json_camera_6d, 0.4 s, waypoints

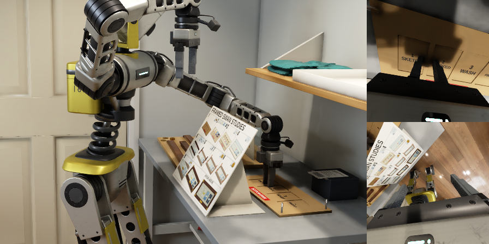R 7 -142 1516, -3 98 20, -30 18 -94, 110. L 300 213 1898, -3 98 20, 29 20 -94, 27. Base. Camera 600, 3 -98 -20
{"right": {"position": [0.007, -0.142, 1.516], "rotation": [0.954, 0.084, -0.287, -0.298, 0.185, -0.937], "gripper": 0.110}, "left": {"position": [0.300, 0.213, 1.898], "rotation": [0.957, -0.034, 0.289, 0.289, 0.197, -0.937], "gripper": 0.027}, "base": [0.000, 0.000, 0.000]}

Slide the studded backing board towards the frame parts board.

{"right": {"position": [0.008, -0.141, 1.516], "rotation": [0.954, 0.084, -0.287, -0.298, 0.184, -0.937], "gripper": 0.110}, "left": {"position": [0.300, 0.214, 1.898], "rotation": [0.957, -0.035, 0.288, 0.289, 0.198, -0.937], "gripper": 0.000}, "base": [0.000, 0.000, 0.000]}
